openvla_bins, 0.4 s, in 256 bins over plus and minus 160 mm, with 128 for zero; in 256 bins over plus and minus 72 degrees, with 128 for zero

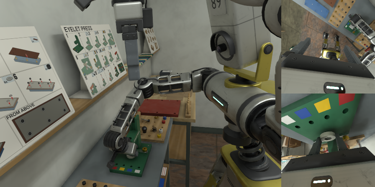R -47 286 855, 28 51 81, -93 -6 36, 46. L -15 -58 387, 8 93 35, -4 -35 94, 110. Base. Camera 1429, -8 -93 -35

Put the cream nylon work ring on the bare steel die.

129 134 130 128 128 128 83 128 128 128 128 128 128 255 128 128 128
